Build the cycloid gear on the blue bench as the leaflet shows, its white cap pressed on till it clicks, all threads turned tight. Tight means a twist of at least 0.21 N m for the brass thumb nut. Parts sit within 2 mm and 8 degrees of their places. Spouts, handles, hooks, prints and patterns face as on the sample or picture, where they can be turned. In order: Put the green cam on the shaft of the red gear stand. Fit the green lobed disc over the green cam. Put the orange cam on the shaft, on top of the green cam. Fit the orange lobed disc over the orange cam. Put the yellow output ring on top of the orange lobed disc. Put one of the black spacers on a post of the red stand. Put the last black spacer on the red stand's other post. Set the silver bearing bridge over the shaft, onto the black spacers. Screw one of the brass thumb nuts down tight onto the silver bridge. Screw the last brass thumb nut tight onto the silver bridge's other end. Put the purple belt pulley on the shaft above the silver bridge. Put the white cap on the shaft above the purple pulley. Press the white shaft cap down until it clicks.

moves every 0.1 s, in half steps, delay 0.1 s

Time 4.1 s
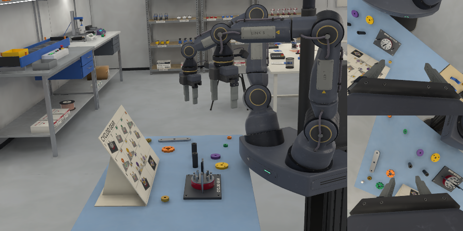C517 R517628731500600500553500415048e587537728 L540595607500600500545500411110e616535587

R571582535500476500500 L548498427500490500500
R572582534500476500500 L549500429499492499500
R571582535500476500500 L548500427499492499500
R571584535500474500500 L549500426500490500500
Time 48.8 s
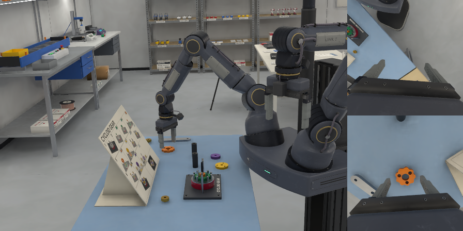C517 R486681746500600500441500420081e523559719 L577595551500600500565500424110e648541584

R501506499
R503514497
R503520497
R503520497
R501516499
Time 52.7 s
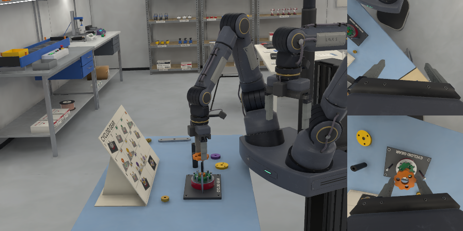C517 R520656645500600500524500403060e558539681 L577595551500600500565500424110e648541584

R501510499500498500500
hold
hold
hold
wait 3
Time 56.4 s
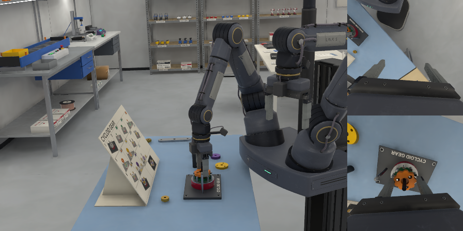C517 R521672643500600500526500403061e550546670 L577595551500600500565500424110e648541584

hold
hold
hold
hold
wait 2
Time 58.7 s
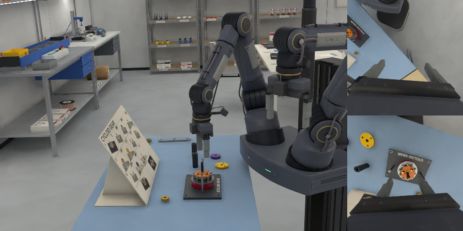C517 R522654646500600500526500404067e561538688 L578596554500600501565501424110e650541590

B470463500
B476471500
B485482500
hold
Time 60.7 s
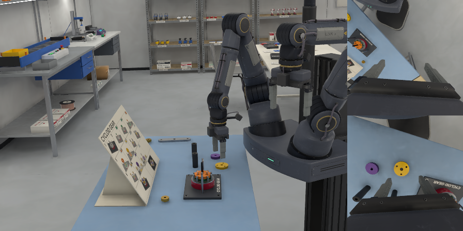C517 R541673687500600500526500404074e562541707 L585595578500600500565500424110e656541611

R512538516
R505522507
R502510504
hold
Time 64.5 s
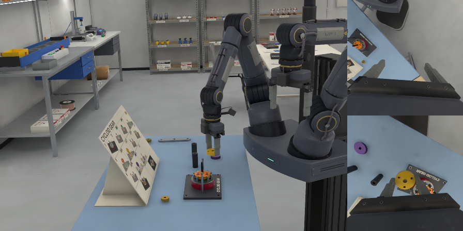C517 R532661667500600500543500410054e564541705 L585595578500600500565500424110e656541611

R457472411497480500500
R463482425499484499500
R469492439500488500500
R480506460499492501500
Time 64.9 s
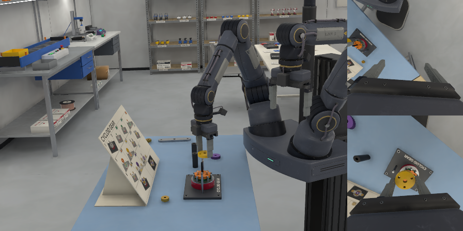C517 R523656648501600500554500416054e560546696 L585595578500600500565500424110e656541611

R489514476499494501500
R497512492
R499506499
R500502503
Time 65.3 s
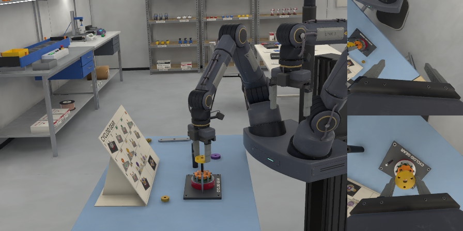C517 R521659643500600500557500418054e557550691 L585595578500600500565500424110e657541611

hold
hold
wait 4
R500504503
R500510503
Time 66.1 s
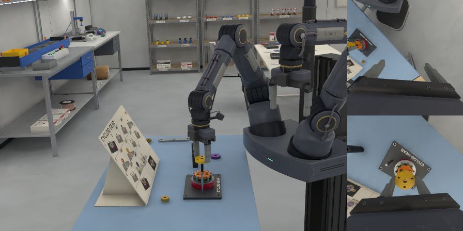C517 R521659643500600500557500418054e557550691 L585595578500600500565500424110e657541611

R503514503
R503516503
R500524503
R500532503
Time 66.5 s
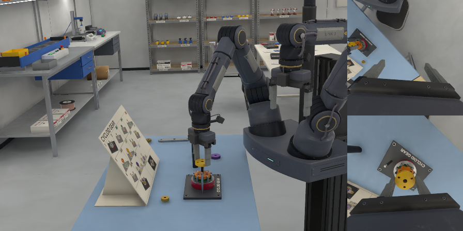C517 R521662644500600500557500418054e556551690 L585595578500600500565500424110e656541611

R501530501
R501524501
R500518503
R502516504
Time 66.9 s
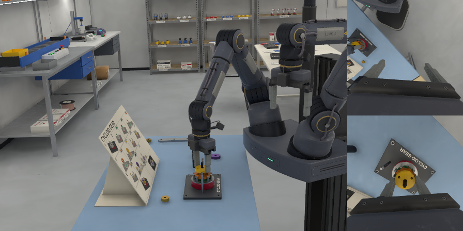C517 R521669643500600500557500418054e554554687 L585595578500600500565500424110e657541611

R503512503
R501510501500500500510
R500504503500500500507
hold
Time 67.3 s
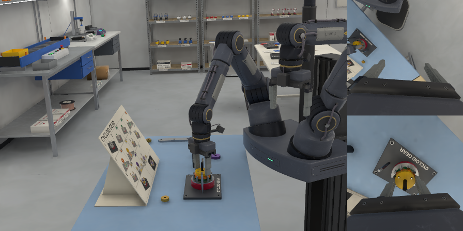C517 R521672643500600500557500418054e553556686 L585595578500600500565500424110e657541611

hold
hold
hold
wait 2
R503488503
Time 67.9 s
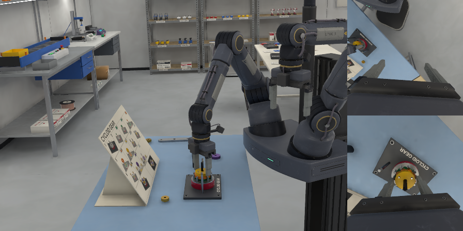C517 R521672644500600500557500418061e553556686 L585595578500600500565500424110e657541611

R503476503
R500462503
R500452503
R500448506
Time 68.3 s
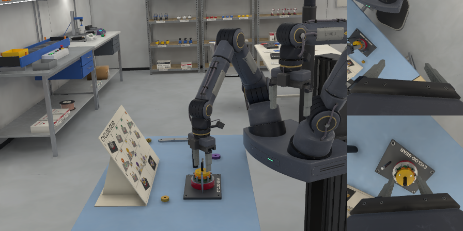C517 R521666644500600500557500418061e554553688 L585595578500600500565500424110e657541611

R499450510500498500500
R498460526
R496474543500498500483
R495488561500496500500
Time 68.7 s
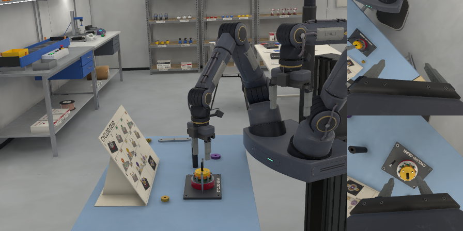C517 R520657647500600500558500419061e557548694 L585595578500600500565500424110e656541611

R495496577500494500500
R491504595500494500500
R488512611500494500500
R488520617500492500500e493486558
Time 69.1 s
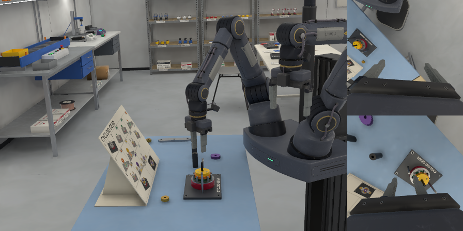C517 R518656665500600500561500421044e557544705 L585595578500600500565500424110e656541611

R491524614500492500500
R491528598500494500500
R493530578500496500500
R495530555
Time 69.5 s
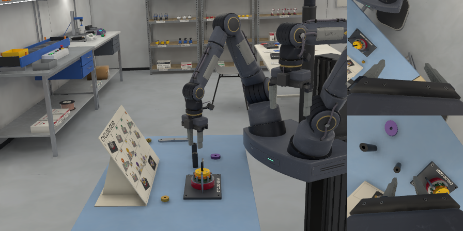C517 R516662687500600499565499424044e554542717 L585595578500600500565500424110e656541611

R498526531500498500500
R501518514
R502508504
hold
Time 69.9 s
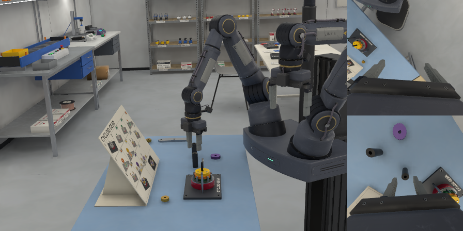C517 R515667693500600499566499425044e551543719 L585595578500600500565500424110e656541611

hold
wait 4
R501508501
R501518501
R503526500
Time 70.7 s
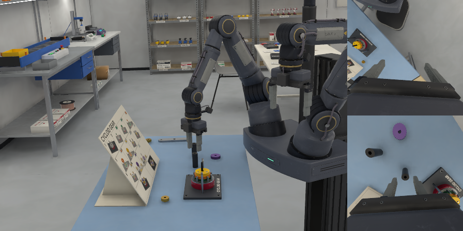C517 R515668693500600499566499425044e550544719 L585595578500600500565500424110e656541611

R503530500
R501530501
R501528501
R501518501
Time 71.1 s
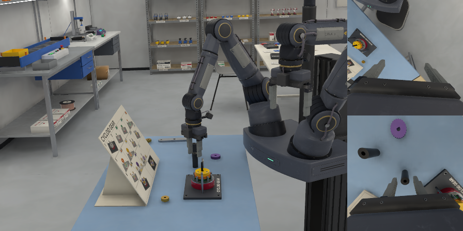C517 R515675693500600499566499425044e546547715 L585595578500600500565500424110e656541611

R501508501
hold
hold
R501500501500500500475
hold
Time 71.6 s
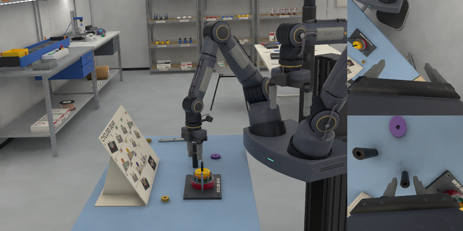C517 R516677693500600499566499425044e544549714 L585595578500600500565500424110e657541611

hold
hold
hold
hold
hold
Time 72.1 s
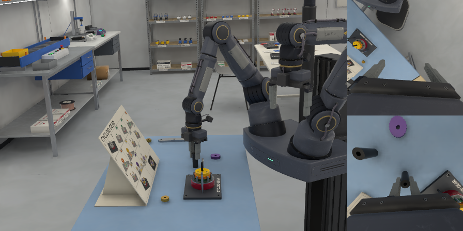C517 R516678693500600499566499425022e544549714 L585595578500600500565500424110e656541611

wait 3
R501488501
R501474501
R503454497
R502438489
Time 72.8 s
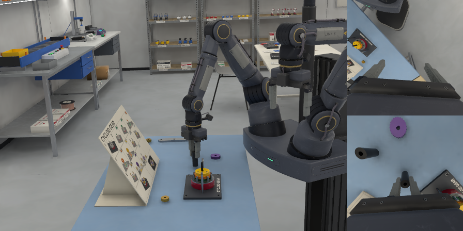C517 R515676693500600499566499425022e545547715 L585595578500600500565500424110e656541611

R501420466
R503414443
R507426422
R507442406
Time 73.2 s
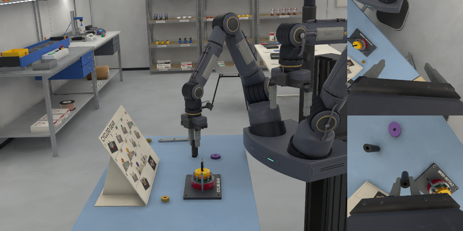C517 R516659686500600499566499425022e555541719 L585595578500600500565500424110e656541611

R507458398503500500500
R508468393
R509472386
R510476389e506520432
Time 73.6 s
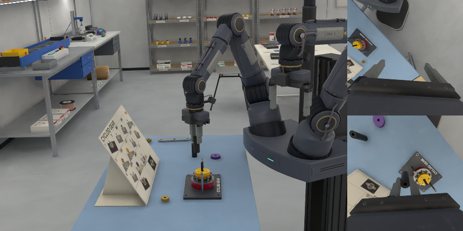C517 R517650667500600501566500425022e558542709 L585595578500600500565500424110e656541611

R508480388e506526429
R507490392e500534429
R506506405e496538434
R505520423
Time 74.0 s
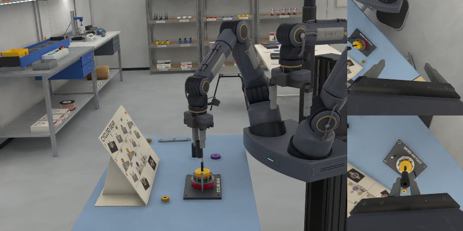C517 R519645639500600501566501425022e559548694 L585595578500600500565500424110e657541611

R504530452
R502532480
R501522496
R500512500
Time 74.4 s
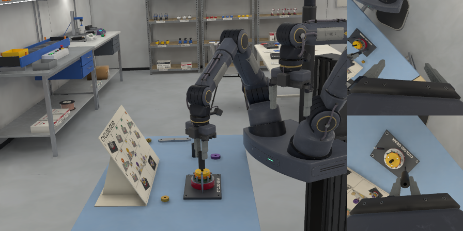C517 R519651627500600501566501425022e557554684 L585595578500600500565500424110e657541611

hold
hold
hold
hold
hold
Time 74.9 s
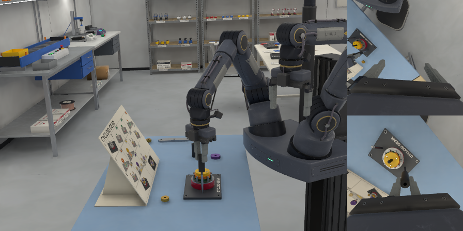C517 R519653627500600501566500425022e557555684 L585595578500600500565500424110e657541611

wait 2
R502502504499498501500
R502506504
R502508504
R502508504
hold
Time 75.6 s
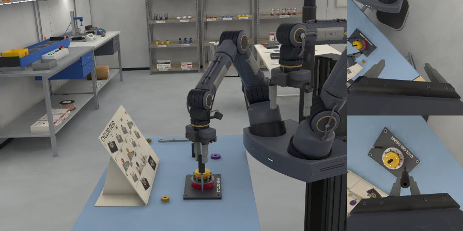C517 R519654627500600500567500426022e557555684 L585595578500600500565500424110e657541611

hold
hold
R500508503
R500518503
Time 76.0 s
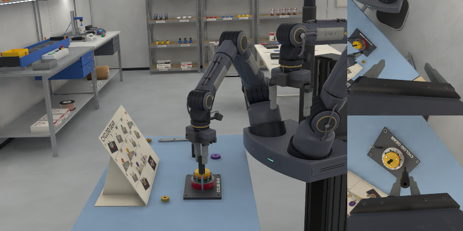C517 R519655627500600500567500426022e557555683 L585595578500600500565500424110e657541611

R501528501
R503536503
R502552504
R500544503
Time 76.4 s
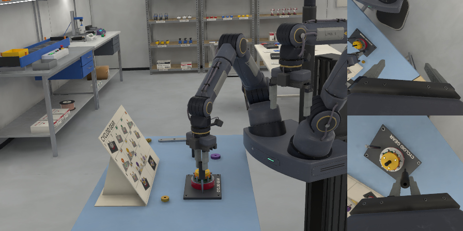C517 R519660627500600500567500426022e555558681 L585595578500600500565500424110e657541611

R503540503
R503538503
R502532504
R502528504
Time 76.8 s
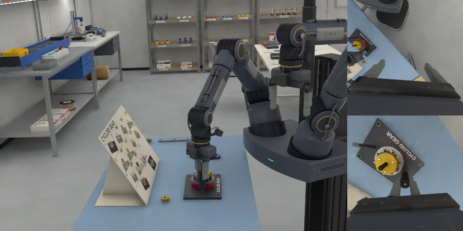C517 R519670627500600500567500426022e553562678 L585595578500600500565500424110e657541611

R502518504
R502510504500500500508
R503504503
hold
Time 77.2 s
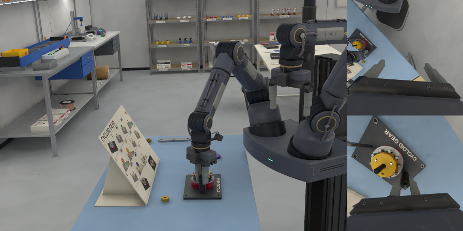C517 R519675627500600500567500426022e552564677 L585595578500600500565500424110e657541611

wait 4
R500498503
hold
hold
R500488503
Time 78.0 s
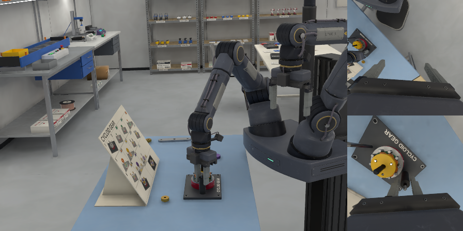C517 R519675627500600500567500426030e552564676 L585595578500600500565500424110e657541611

R500474503
R501460501
R501450501
R501446501
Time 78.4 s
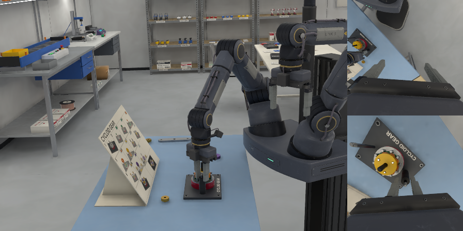C517 R519671627500600500567500426030e553562678 L585595578500600500565500424110e657541611

R502446504
R502452515
R500460527
R497472541
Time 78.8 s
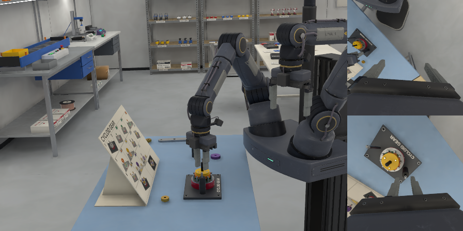C517 R519660628500600500567500426030e555556683 L585595578500600500565500424110e657541611

R497482554500500500514
R499490572
R499494589
R497500603
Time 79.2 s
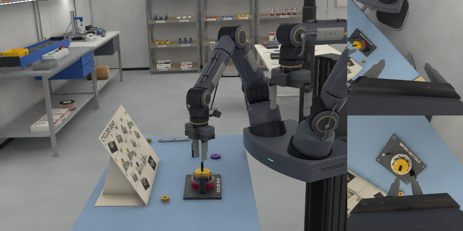C517 R519655640500600500567500426032e556550692 L585595578500600500565500424110e656541611

R495506618
R497508622
R498510620e504478564
R497510622
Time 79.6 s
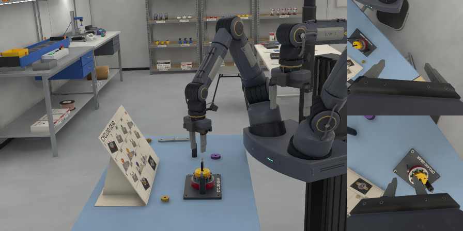C517 R518656663500600500567500426044e556544707 L585595578500600500565500424110e656541611

R497510622
R496510619
R496510619
R498512620
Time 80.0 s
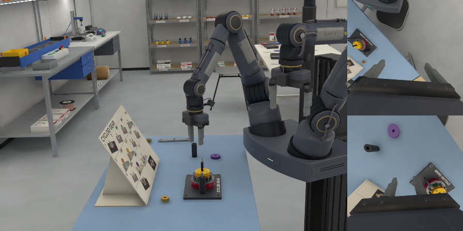C517 R517658689500600500567500426044e557540722 L585595578500600500565500424110e656541611

R496516619
R497520603
R499524586
R501526558
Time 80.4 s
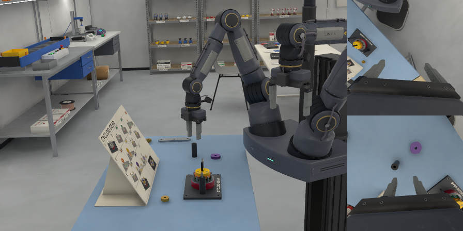C517 R516661711500600499567500426044e557540734 L585595578500600500565500424110e656541611

R500524533
R499516516
R500508506
hold
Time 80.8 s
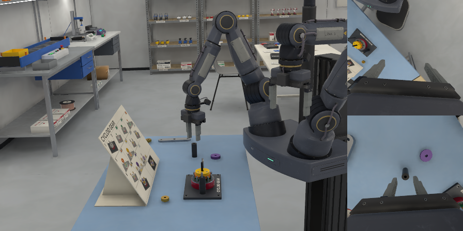C517 R516667722500600500567500426044e554541736 L585595578500600500565500424110e656541611

R503500500
hold
hold
hold
R501508501
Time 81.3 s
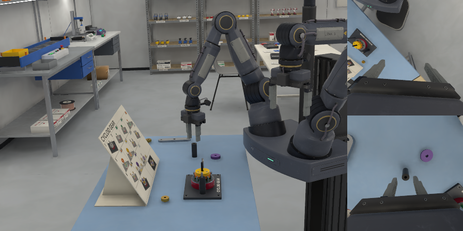C517 R516668723500600500567500426044e553541736 L585595578500600500565500424110e656541611

R503516500500502500500
R503526500
R503532500
R503532500
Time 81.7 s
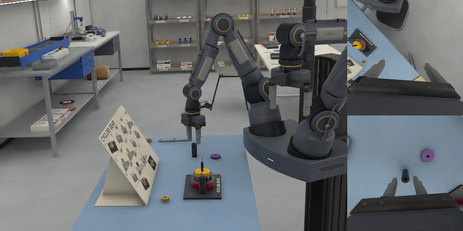C517 R516672722500600500566500425044e550543734 L585595578500600500565500424110e656541611

R503526500
R501518501
R501510501
hold
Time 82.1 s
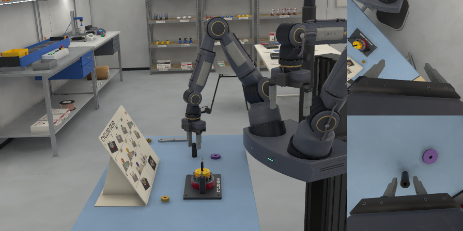C517 R516677722500600500566500425044e545546732 L585595578500600500565500424110e656541611

hold
R501498501500500500475
hold
hold
hold
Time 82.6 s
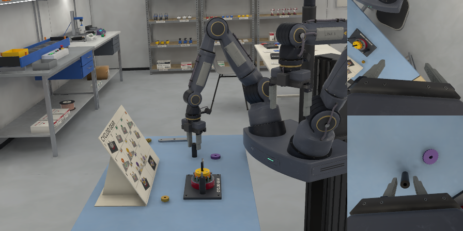C517 R516677722500600500566500425042e544546732 L585595578500600500565500424110e656541611

hold
hold
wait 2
R501488501
R501476499
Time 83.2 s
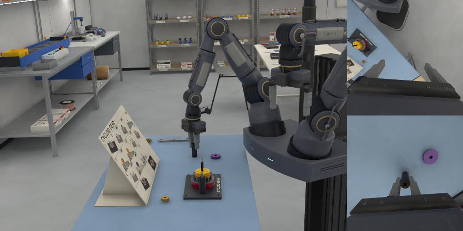C517 R516677722500600500566500425023e544546732 L585595578500600500565500424110e656541611

R504462484
R506450464
R507444436
R511446415
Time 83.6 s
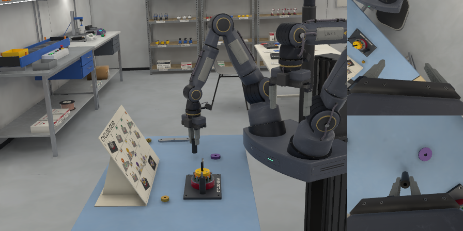C517 R516671720500600500566500425023e551542732 L585595579500600500565500424110e656541611

R513450400
R511456396
R513460395e519494455
R511462396e516498453
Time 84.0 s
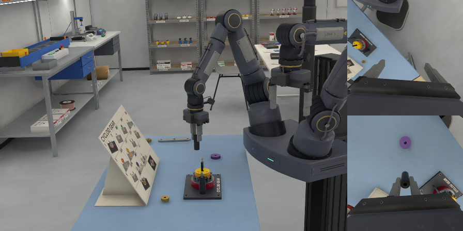C517 R518659698500600501566501425023e558539726 L585595578500600500565500424110e656541611

R512462392e512500451
R513466395e508504450
R512476408
R509486419
